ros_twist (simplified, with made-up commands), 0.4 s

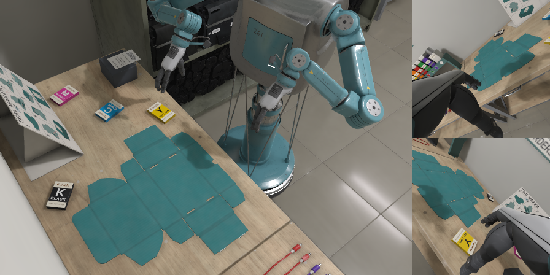R 475 -173 150, 0 0 -100, 100 0 0, 96, tips 15 -12 123, 21 106 124, 4 106 125. L 418 192 175, 0 0 -100, -100 0 0, 96, tips 15 12 123, 21 -106 124, 4 -106 125. Base. Camera 1276 576 1169, -51 -37 -77, -63 77 5

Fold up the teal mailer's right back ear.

right_twist: {linear: {x: 0.000, y: 0.000, z: 0.000}, angular: {x: 0.00, y: 0.00, z: 0.00}}
right_gripper: {position: 0.096}
right_thumb: {thumb_x: 0.000, thumb_y: 0.000, thumb_z: 0.000}
right_index: {index_x: 0.000, index_y: 0.000, index_z: 0.000}
right_middle: {middle_x: 0.000, middle_y: 0.000, middle_z: 0.000}
left_twist: {linear: {x: 0.000, y: 0.000, z: 0.000}, angular: {x: 0.00, y: 0.00, z: 0.00}}
left_gripper: {position: 0.096}
left_thumb: {thumb_x: 0.000, thumb_y: 0.000, thumb_z: 0.000}
left_index: {index_x: 0.000, index_y: 0.000, index_z: 0.000}
left_middle: {middle_x: 0.000, middle_y: 0.000, middle_z: 0.000}
cmd_vel: {linear: {x: 0.227, y: 0.168}, angular: {z: -0.227}}
